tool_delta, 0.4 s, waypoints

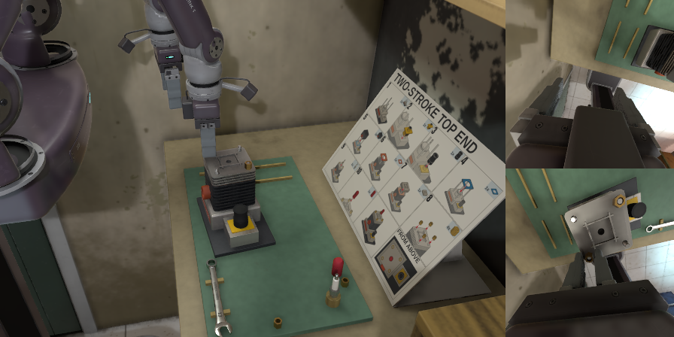R -92 501 778, 0 100 0, 14 0 -99, 21. L -190 457 945, 0 100 0, 30 0 -95, 94. Base. Camera 677, 0 58 81, 100 0 0

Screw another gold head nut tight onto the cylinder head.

R500500499500500488486 L500500500500500500500 B500500500
